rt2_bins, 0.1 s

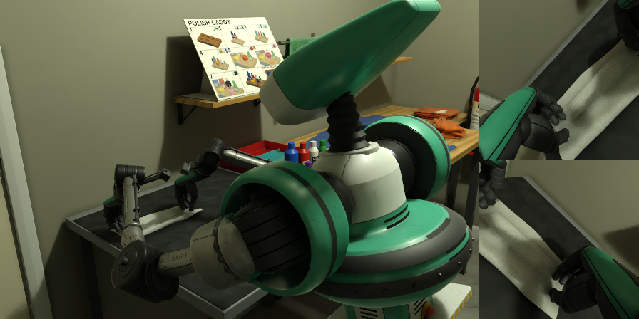R 695 -116 821, 3 -1 -100, 99 12 2, 14, tips 15 33 124, 21 61 125, 4 61 125, -13 62 122, -28 64 109. L 709 86 822, 3 0 -100, -97 24 -3, 13, tips 15 -33 124, 21 -62 125, 4 -61 125, -12 -62 122, -28 -64 109. Base. Camera -290 663 1365, 66 -68 -30, -73 -69 -3

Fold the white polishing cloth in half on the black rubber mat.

0 128 128 128 128 128 128 219 128 128 128 128 128 128 128 128 128 128 128 128 128 128 128 128 128 128 128 128 128 217 128 128 128 128 128 128 128 128 128 128 128 128 128 128 128 128 128 128
